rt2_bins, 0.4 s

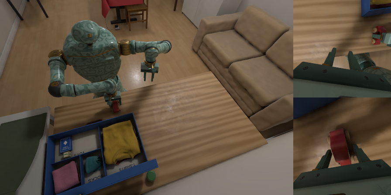R 496 61 795, 9 0 -100, -10 -100 -1, 68. L 479 324 980, 15 -8 -99, -34 -94 2, 38. Base. Camera 1040 103 1677, -51 20 -84, 31 95 4

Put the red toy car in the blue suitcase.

0 128 128 128 128 128 128 118 128 128 128 128 128 128 166 128 128 128
